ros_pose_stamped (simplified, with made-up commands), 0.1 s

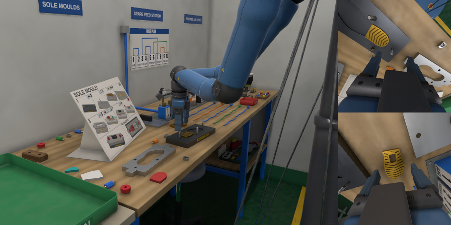R 589 -270 40, 0 0 -100, 96 -27 0, 84. L 465 -32 90, 0 0 -100, -40 92 0, 69. Base. Camera -97 1017 477, 49 -83 -27, -86 -51 1
right_pose: {position: {x: 0.5894, y: -0.2703, z: 0.0398}, orientation: {x: -0.798, y: -0.602, z: -0.001, w: 0.001}}
right_gripper: {position: 0.0840}
left_pose: {position: {x: 0.4652, y: -0.0321, z: 0.0899}, orientation: {x: -0.205, y: 0.979, z: -0.002, w: 0.001}}
left_gripper: {position: 0.0690}
base: {forward: 0.0000, left: 0.0000, turn_left: 0.000}

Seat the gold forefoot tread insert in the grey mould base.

right_pose: {position: {x: 0.5897, y: -0.2703, z: 0.0384}, orientation: {x: -0.798, y: -0.602, z: -0.001, w: 0.001}}
left_pose: {position: {x: 0.4649, y: -0.0320, z: 0.0900}, orientation: {x: -0.205, y: 0.979, z: -0.002, w: 0.001}}
base: {forward: -0.0001, left: 0.0000, turn_left: 0.000}
